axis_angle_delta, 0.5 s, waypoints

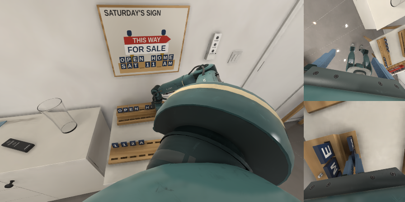R 325 -568 62, -7 -6 -100, -67 74 0, 7. L 383 163 541, 0 0 -100, 0 -100 0, 110. Base. Head -58 40. Camera 74 -72 649, 41 -65 -64, -85 -53 0

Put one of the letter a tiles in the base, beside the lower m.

right position: -0.2 -0.2 -0.5; rotation: 0.63 -0.78 0.00 4.6; gripper: 0.0
left position: 0.0 0.0 0.0
base: 0.0 0.0 0.0
head: 0.1 0.0
